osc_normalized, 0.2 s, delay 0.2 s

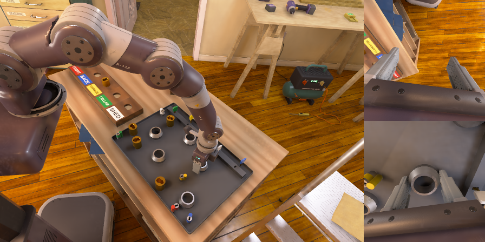R 46 -641 820, 0 0 -100, 76 -65 0, 57. L 345 59 1100, 0 0 -100, 0 100 0, 94. Base. Camera -358 -466 1555, 64 -13 -76, -11 -99 7

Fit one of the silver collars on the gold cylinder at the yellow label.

[0.035, 0.028, 0.220, 0.001, 0.001, 0.007, 0.04, 0.000, 0.000, 0.000, 0.000, 0.000, 0.000, -1.00, 0.000, 0.000, 0.000]
